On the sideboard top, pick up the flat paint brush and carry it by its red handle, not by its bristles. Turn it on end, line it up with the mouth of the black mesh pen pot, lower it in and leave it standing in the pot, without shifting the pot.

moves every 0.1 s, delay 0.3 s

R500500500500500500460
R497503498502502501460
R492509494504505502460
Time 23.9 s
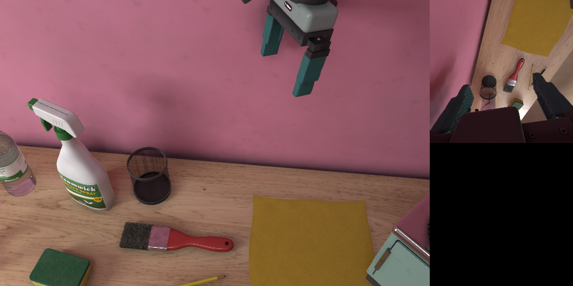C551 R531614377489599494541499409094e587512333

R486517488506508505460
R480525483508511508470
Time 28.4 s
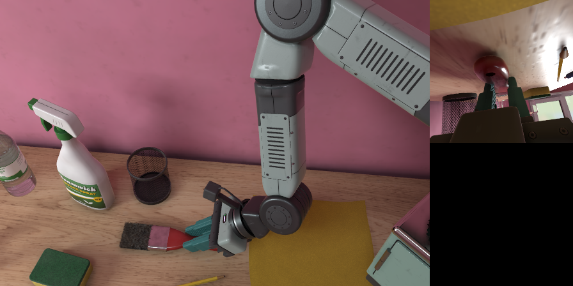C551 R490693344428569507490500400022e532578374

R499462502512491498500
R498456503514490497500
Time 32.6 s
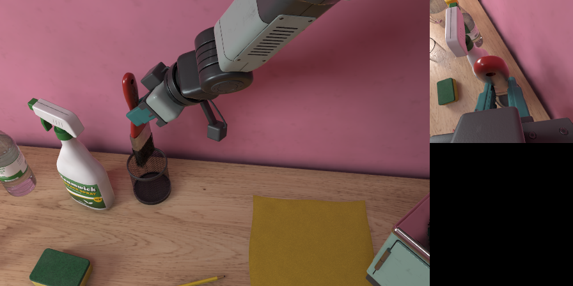C551 R469641376437573527540501591022e542533326

R493532502499500498500
R495523502499500498500
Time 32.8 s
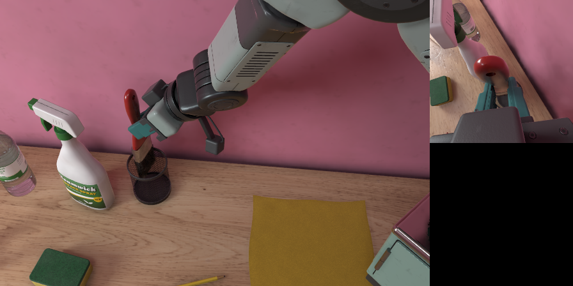C551 R468650377438574527540501591022e535539327

R497516502
R498509501
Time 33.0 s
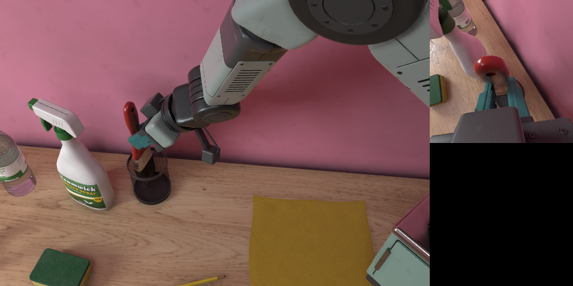C551 R466657377439575526540501591022e531544328

R499505500
R500501500
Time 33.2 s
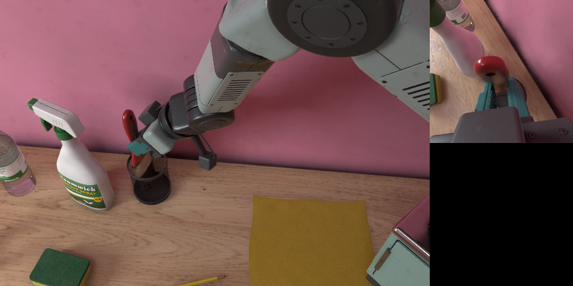C551 R465661377440576526541501591022e529547329

hold
hold
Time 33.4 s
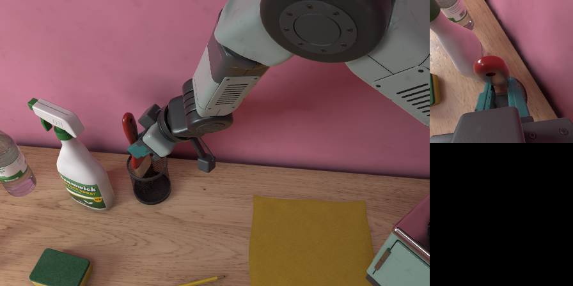C551 R465662377440576526540501591022e528548329

R500501500500500500524
hold
hold
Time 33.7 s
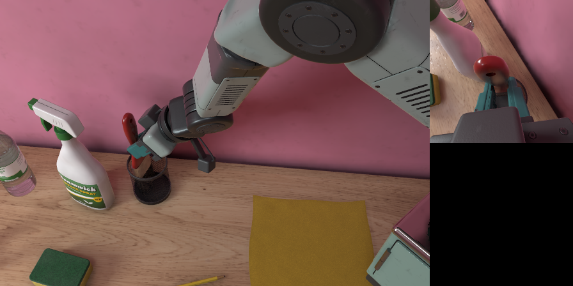C551 R465662377440576526540501591022e528548329

hold
hold
hold
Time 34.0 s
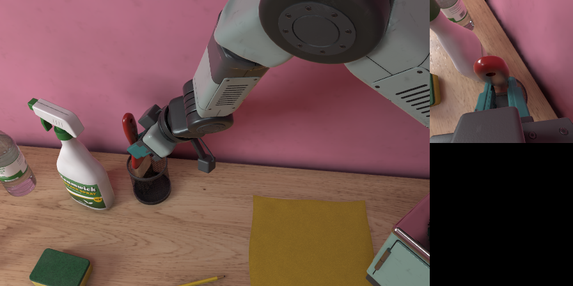C551 R465662377440576526540501591029e528548329

R501498500500500500524
R505492498
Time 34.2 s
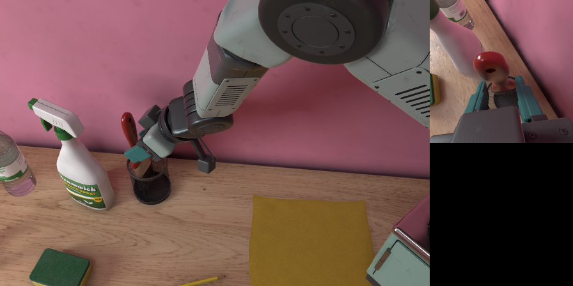C551 R465662377440576526540501591046e528548329

R510483496500500500534
R515475493
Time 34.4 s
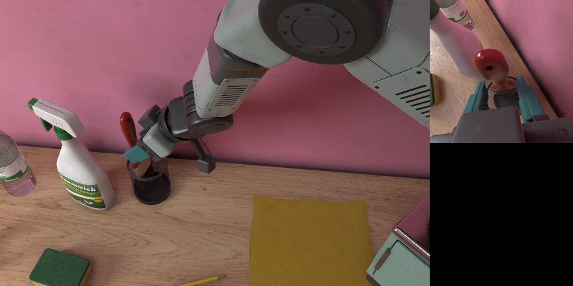C551 R465662377440576526540501591053e528548329

R518469492
R518468492
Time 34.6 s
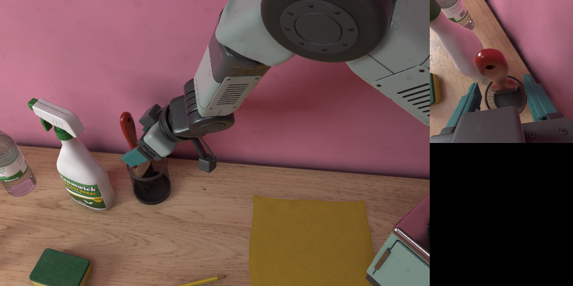C551 R467658377440576526540501591084e530545328

R517471492
R514478494
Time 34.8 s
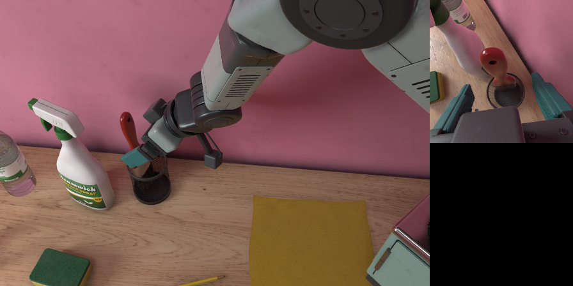C551 R470654375440576526541501591094e536538327

R510483496
R505491498
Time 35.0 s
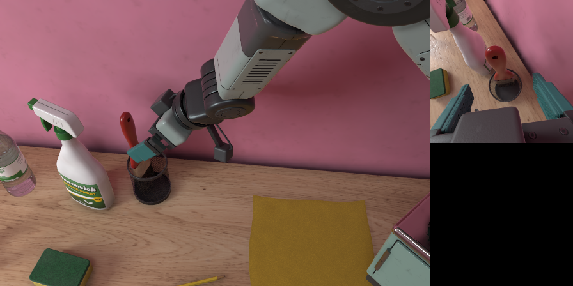C551 R474647374440576526540501591094e542533326

hold
hold
